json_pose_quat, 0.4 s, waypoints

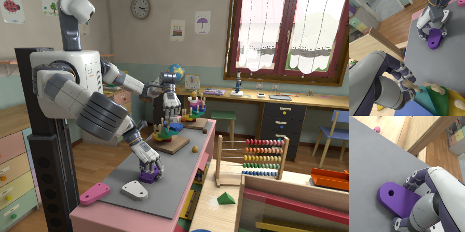R 398 -190 824, 0 0 -100, 90 -44 0, 59, tips 15 10 125, 23 84 126, 7 83 125, -10 40 66, -21 39 59. L 456 40 965, 1 -4 -100, -24 97 -5, 6, tips 14 -35 124, 25 -58 126, 6 -53 124, -10 -43 56, -22 -41 51. Base. Camera 513 -939 1322, -3 95 -32, 100 3 1
{"right": {"position": [0.398, -0.190, 0.824], "rotation": [0.000, -0.847, -0.531, 0.000], "gripper": 0.059, "thumb": [0.015, 0.010, 0.125], "index": [0.023, 0.084, 0.126], "middle": [0.007, 0.083, 0.125], "ring": [-0.010, 0.040, 0.066], "little": [-0.021, 0.039, 0.059]}, "left": {"position": [0.456, 0.040, 0.965], "rotation": [0.004, -0.123, 0.992, -0.023], "gripper": 0.006, "thumb": [0.014, -0.035, 0.124], "index": [0.025, -0.058, 0.126], "middle": [0.006, -0.053, 0.124], "ring": [-0.010, -0.043, 0.056], "little": [-0.022, -0.041, 0.051]}, "base": [0.000, 0.000, 0.000]}

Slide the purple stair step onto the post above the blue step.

{"right": {"position": [0.398, -0.189, 0.824], "rotation": [0.001, -0.844, -0.536, 0.000], "gripper": 0.054, "index": [0.023, 0.076, 0.126], "middle": [0.007, 0.082, 0.125], "ring": [-0.010, 0.041, 0.066]}, "left": {"position": [0.457, 0.034, 1.002], "rotation": [0.004, -0.121, 0.993, -0.017], "gripper": 0.022, "thumb": [0.014, -0.029, 0.125], "index": [0.024, -0.065, 0.125], "middle": [0.006, -0.065, 0.125], "ring": [-0.010, -0.042, 0.061], "little": [-0.021, -0.039, 0.056]}}
